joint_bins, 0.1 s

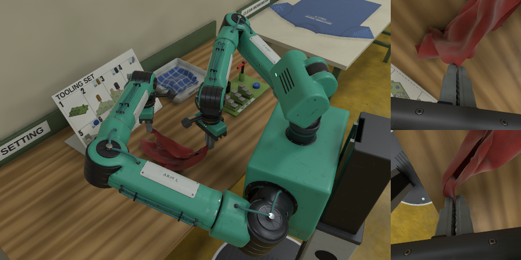R joints 111 29 -94 135 107 -82 40, 342 -68 166, 0 0 -100, 90 -44 0, 3. L joints 106 11 -99 87 106 -85 -78, 578 -48 169, 1 -1 -100, -47 89 -1, 2. Torso joints 558. Base. Camera 27 687 1023, 32 -65 -69, -90 -44 -1

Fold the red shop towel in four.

131 134 131 127 133 125 117 13 131 131 129 129 130 126 140 3 128 128 128 128
